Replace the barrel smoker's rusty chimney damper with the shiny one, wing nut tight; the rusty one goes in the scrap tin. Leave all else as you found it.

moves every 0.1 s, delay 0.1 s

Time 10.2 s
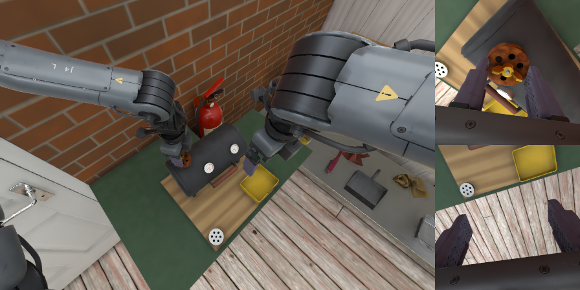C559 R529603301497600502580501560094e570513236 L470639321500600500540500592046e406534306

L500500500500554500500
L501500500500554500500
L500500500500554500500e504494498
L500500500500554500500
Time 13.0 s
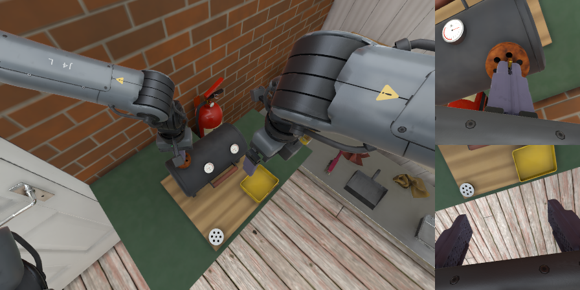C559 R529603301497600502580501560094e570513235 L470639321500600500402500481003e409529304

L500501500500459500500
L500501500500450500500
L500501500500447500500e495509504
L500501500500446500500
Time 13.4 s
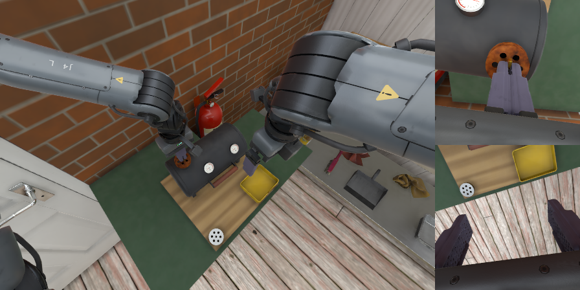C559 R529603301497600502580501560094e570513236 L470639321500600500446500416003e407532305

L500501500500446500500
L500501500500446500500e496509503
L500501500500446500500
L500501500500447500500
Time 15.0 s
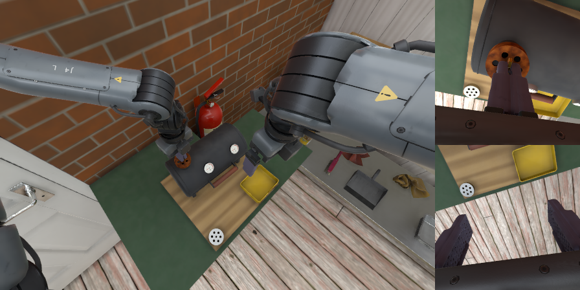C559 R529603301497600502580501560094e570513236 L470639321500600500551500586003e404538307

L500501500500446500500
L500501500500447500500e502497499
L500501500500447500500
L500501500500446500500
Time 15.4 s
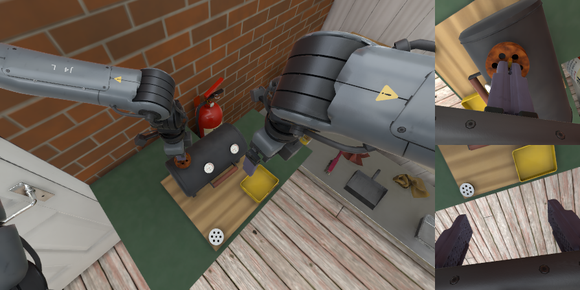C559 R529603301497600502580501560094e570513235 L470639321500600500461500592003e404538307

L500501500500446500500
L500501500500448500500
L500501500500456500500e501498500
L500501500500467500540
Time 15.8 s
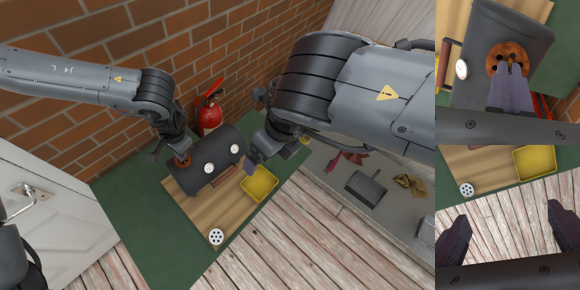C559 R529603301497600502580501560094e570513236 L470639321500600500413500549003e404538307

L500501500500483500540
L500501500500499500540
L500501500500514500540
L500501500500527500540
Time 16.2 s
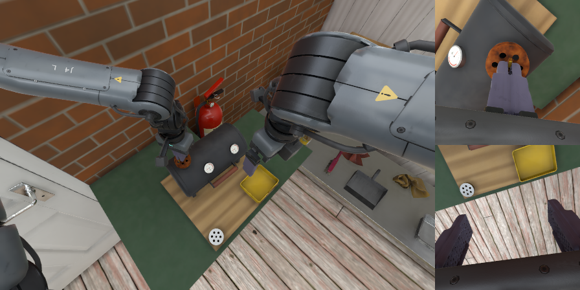C559 R529603301497600502580501560094e570513236 L470639321500600500410500544013e404538307

L500500500500540500533
L500500500500550500500
L500500500500553500500e503495498
L500500500500553500500
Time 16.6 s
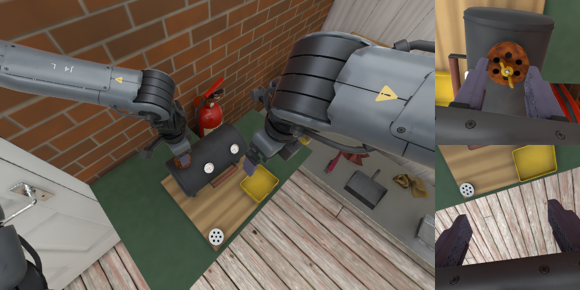C559 R529603301497600502580501560094e570513236 L470639321500600500460500592046e406535306

L500499500500554500500
L500500500500554500500
L500500500500554500500e504494498
L500500500500554500500
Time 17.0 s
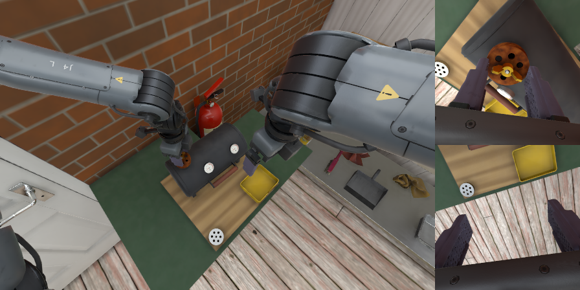C559 R529603301497600502580501560094e570513235 L470639321500600500541500591046e407532305

L500500500500554500500
L500500500501553500500e504492497
L500500500501553500500e502497499
L500500500500554500500e498504502
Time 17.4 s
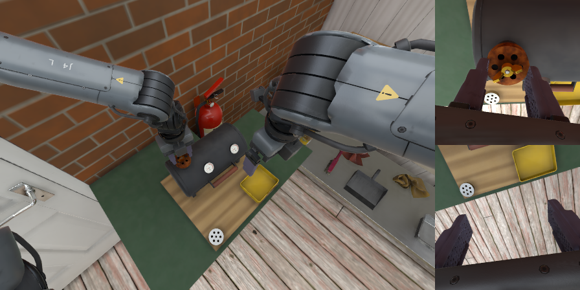C559 R529603301497600502580501560094e570513236 L470639321500600500598500522046e409529304

L500500500500554500500
L500500500500554500500e503497498
L500500500500554500500e499503501
L500500500500553500500e498503501
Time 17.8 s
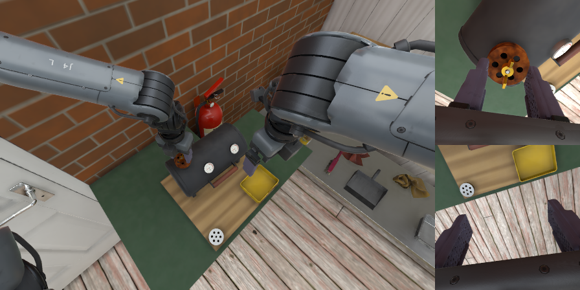C559 R529603301497600502580501560094e570513236 L470639321500600500587500452046e408530304

L500500500500554500500
L500500500500554501500e501500500
L500500500500554500500e497505502
L500500500500554500500
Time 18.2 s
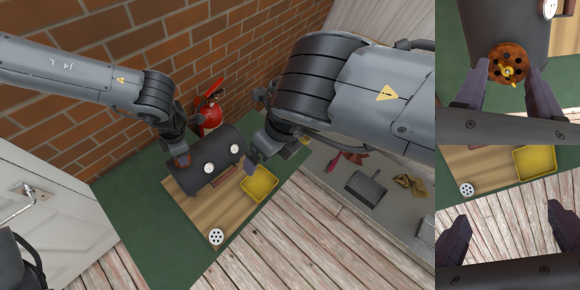C559 R529603301497600502580501560094e570513235 L470639321500600500523500403046e408530304

L500500500500554500500e500500500
L500500500500553500500e497505502
L500500500500553500500
L500500500500554500500e504494498
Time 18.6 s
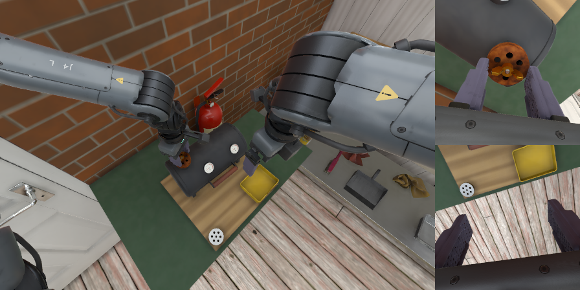C559 R529603301497600502580501560094e570513236 L470639321500600500436500423046e409530304

L500500500500554500500
L500500500500552500460e499502500
L500500500500541500460e497506502
L500500500500528500460
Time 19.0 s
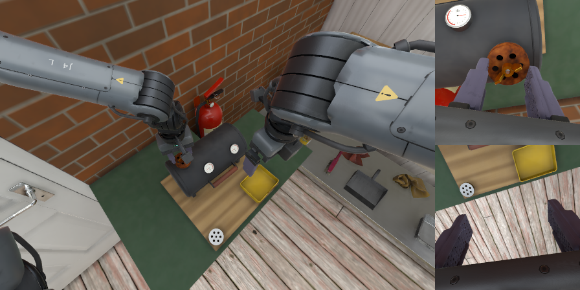C559 R529603301497600502580501560094e570513236 L470639321500600500403500477046e409529304

L500499500500515500500
L500500500500505500460
hold
hold
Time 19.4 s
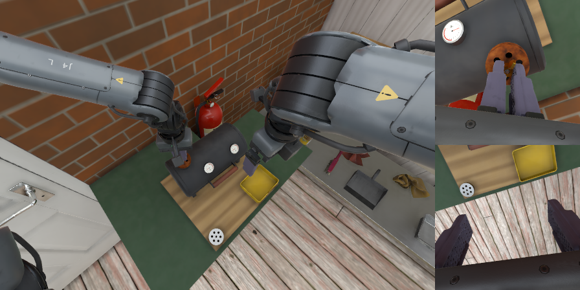C559 R529603301497600502580501560094e570513236 L470639321500600500400500490003e409529304

hold
hold
L500500500500486500500
L500499500500471500500
L500499500500459500500e495508503
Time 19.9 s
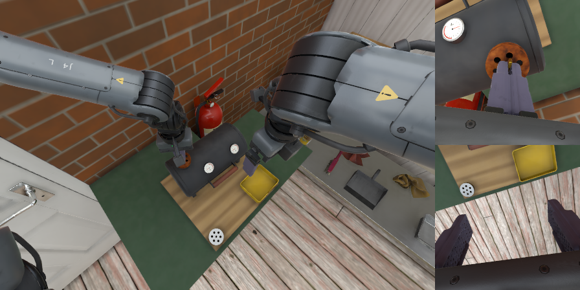C559 R529603301497600502580501560094e570513236 L470639321500600500403500475003e409529304

L500499500500451500500
L500499500500447500500
L500499500500446500500e495508503
L500499500500447500500
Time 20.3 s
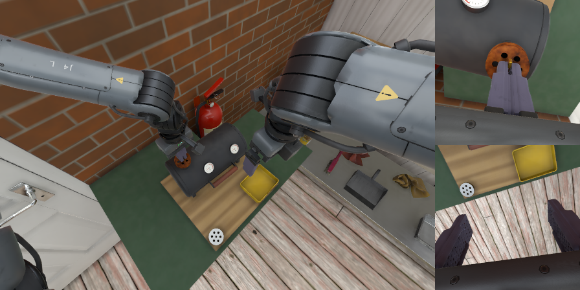C559 R529603301497600502580501560094e570513236 L470639321500600500446500416003e407533305

L500499500500447500500
L500499500500447500500e496507502
L500499500500446500500
L500499500500446500500
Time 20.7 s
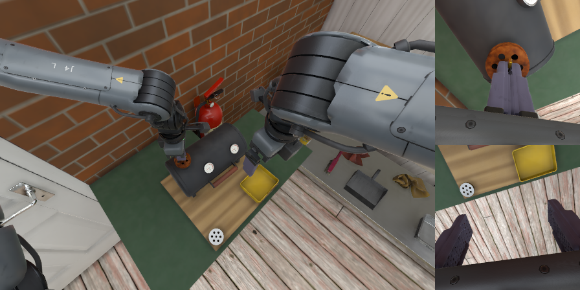C559 R529603301497600502580501560094e570513236 L470639321500600500525500403003e405536306

L500499500500447500500e496507502
L500499500500447500500
L500499500500446500500
L500499500500446500500e500498499
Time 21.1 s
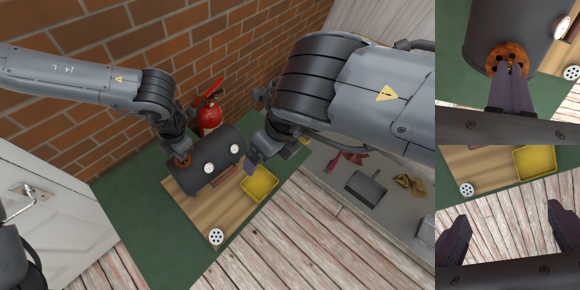C559 R529603301497600502580501560094e570513236 L470639321500600500588500452003e404539307

L500499500500447500500
L500499500501447500500
L500499500501446500500
L500499500500446500500e500499500
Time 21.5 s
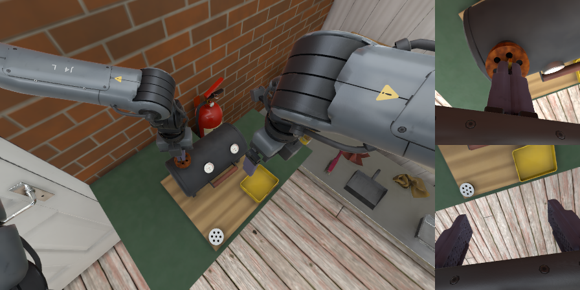C559 R529603301497600502580501560094e570513235 L470639321500600500595500532003e404539307

L500499500500447500500
L500499500500447500500
L500499500500446500500
L500499500500446500500e502497499
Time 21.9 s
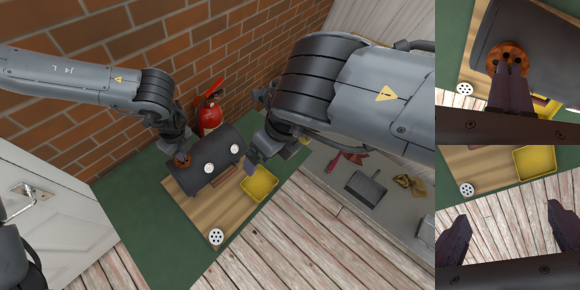C559 R529603301497600502580501560094e570513236 L470639321500600500541500591003e404539307

L500499500500447500500
L500499500500447500500
L500499500500446500500
L500499500500446500500
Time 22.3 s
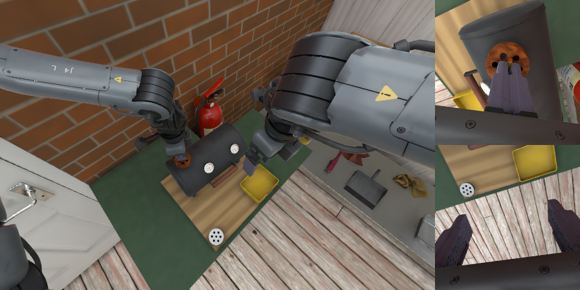C559 R529603301497600502580501560094e570513236 L470639321500600500452500588003e404539307

L500499500500448500500e501498499
L500499500500456500500e503493498
L500499500500466500540
L500499500500483500540
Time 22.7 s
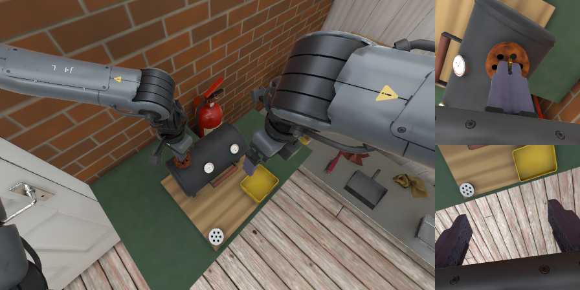C559 R529603301497600502580501560094e570513236 L470639321500600500408500538003e404538307

L500499500500500500540
L500499500500514500540
L500500500500526500536
L500500500500540500500
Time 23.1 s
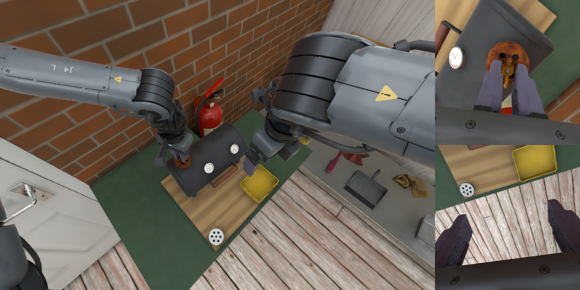C559 R529603301497600502580501560094e570513236 L470639321500600500413500549031e404537307

L500500500500550500500
L500500500500553500500e503495498
L500500500500553500500
L500500500500554500500
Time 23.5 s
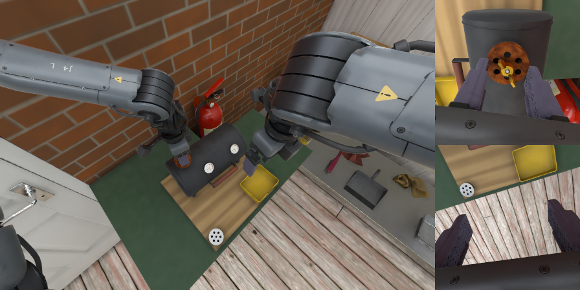C559 R529603301497600502580501560094e570513236 L470638321500600500479500598046e406534306

L500500500500554501500e504494499
L500500500500554500500
L500500500500554500500
L500500500501553500500
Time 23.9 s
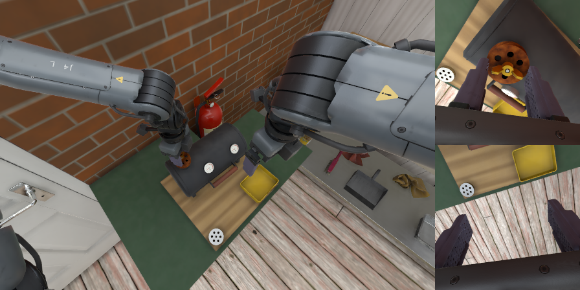C559 R529603301497600502580501560094e570513236 L470639321500600500550500587046e408531305

L500500500500553500500
L500500500500554500500e502496498
L500500500500554500500e497504501
L500500500500554500500
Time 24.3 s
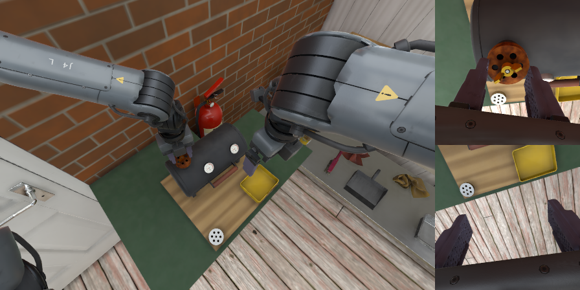C559 R529603301497600502580501560094e570513235 L470639321500600500599500512046e408530304

L500500500500554500500e502497499
L500500500500554500500e498503502
L500500500500553500500e498504502
L499500500500553500500
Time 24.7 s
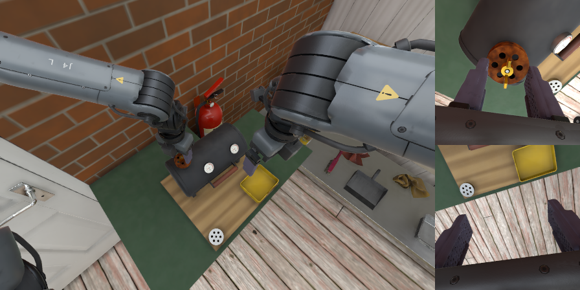C559 R529603301497600502580501560094e570513236 L470639321500600500582500443046e408530304

L500500500500554500500e500499499
L500499500500554500500e498504501
L500500500500554500500
L500500500500554500500e502497499
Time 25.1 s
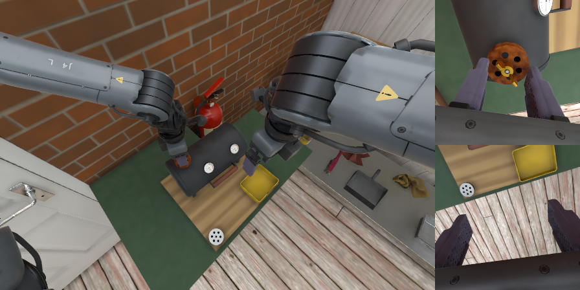C559 R529603301497600502580501560094e570513235 L470638321500600500514500401046e409529304

L500500500500554500500e498503501
L500500500500554500500
L500500500500553500500e503496499
L500500500500553500500
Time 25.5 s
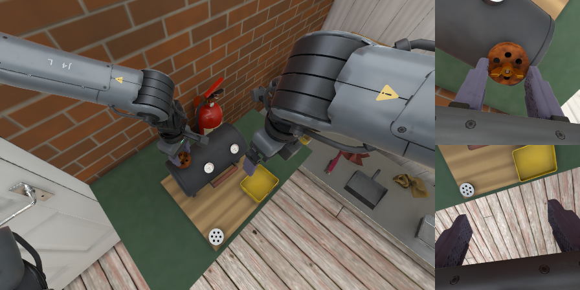C559 R529603301497600502580501560094e570513236 L470639321500600500436500423046e409529304

L500500500500552500460e502497499
L500500500500542500460
L500500500500528500460
L500499501500514500500e501500500
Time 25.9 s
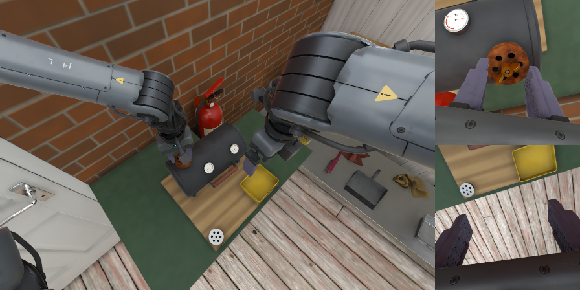C559 R529603301497600502580501560094e570513236 L470639321500600500402500481043e410527303

L500500500500504500464
hold
hold
L500500500
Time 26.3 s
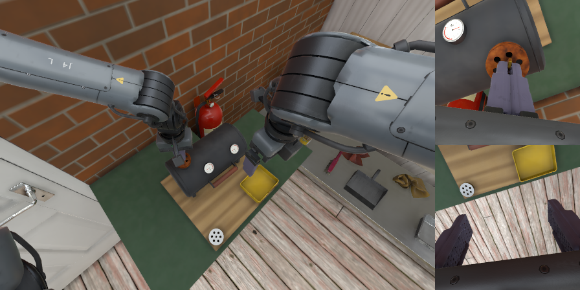C559 R529603301497600502580501560094e570513236 L470639321500600500401500489003e410528303

hold
hold
L500500500500487500500
L500500500500472500500
L500500500500459500500
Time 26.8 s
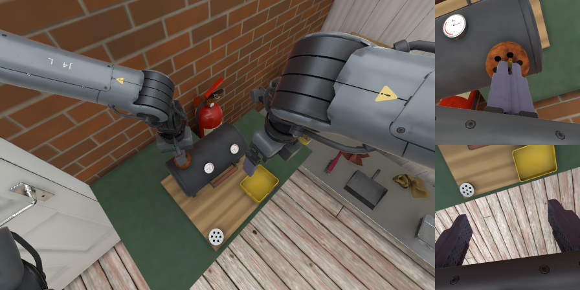C559 R529603301497600502580501560094e570513236 L470639321500600500408500461003e409528303

L500500500500451500500e495509503
L500500500500447500500
L500500500500447500500
L500500500500447500500e495508503
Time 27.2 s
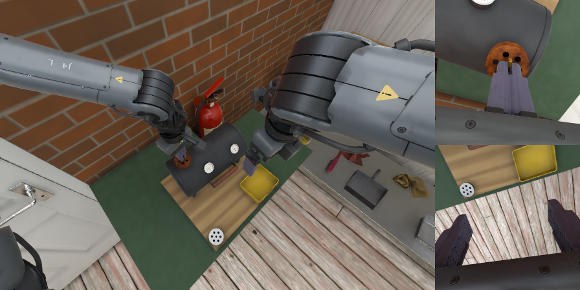C559 R529603301497600502580501560094e570513235 L470638321500600500455500411003e408531305

L500500500500447500500
L500500500500447500500
L500500500500447500500e496508503
L500500500500446500500
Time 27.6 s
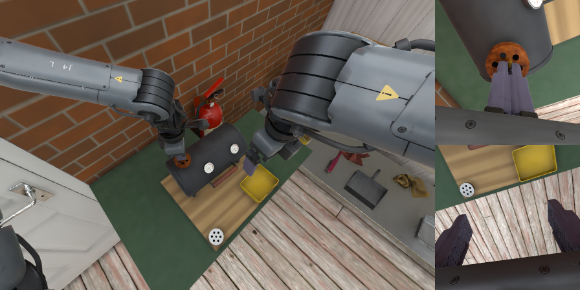C559 R529603301497600502580501560094e570513236 L470638321500600500534500406003e406535306

L500500500500446500500
L500500500500447500500e496507502
L500500500500447500500
L500500500500447500500
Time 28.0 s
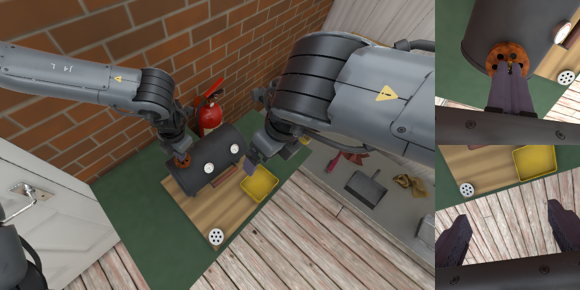C559 R529603301497600502580501560094e570513236 L470638321500600500596500471003e404538307

L500500500500447500500
L500500500500447500500e501498499
L500500500500446500500
L500500500500446500500
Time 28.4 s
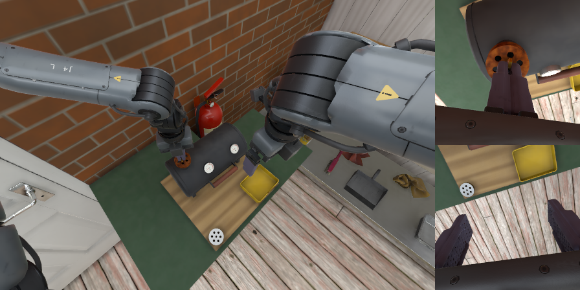C559 R529603301497600502580501560094e570513235 L470638321500600500586500550003e404537307

L500500500500447500500
L500500500500447500500e501499500
L500500500500447500500
L500500500500447500500
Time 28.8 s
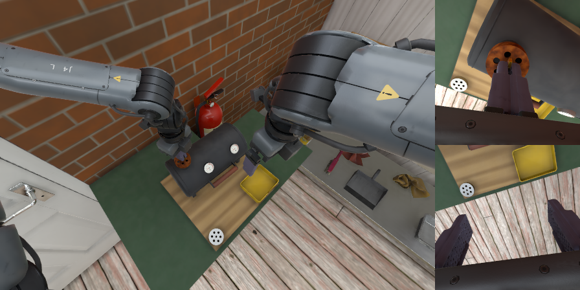C559 R529603301497600502580501560094e570513235 L470638321500600500523500597003e404538307

L500500500500447500500
L500500500500447500500e502497499
L500500500500446500500
L500500500500446500500
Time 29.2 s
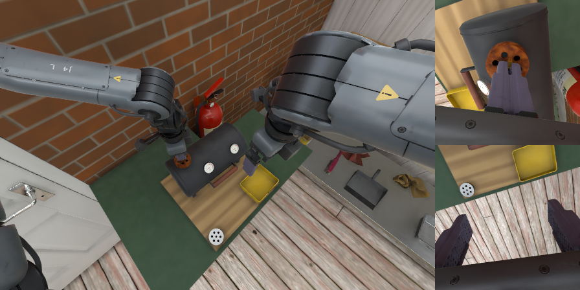C559 R529603301497600502580501560094e570513235 L470638321500600500453500588003e404538307

L500500500500448500500
L500500500500456500500
L500500500500467500540
L500500500500483500540
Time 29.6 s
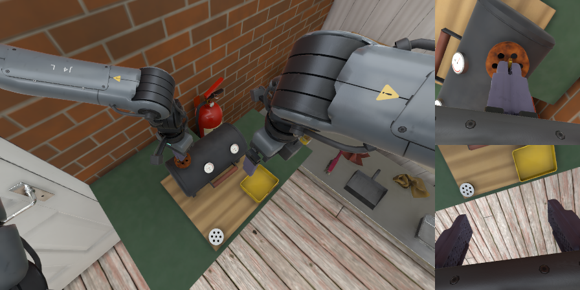C559 R529603301497600502580501560094e570513235 L470638321500600500408500540003e404539307

L500500500500499500540
L500500500500514500540
L500500500500527500540
L500500500500540500536e501498500
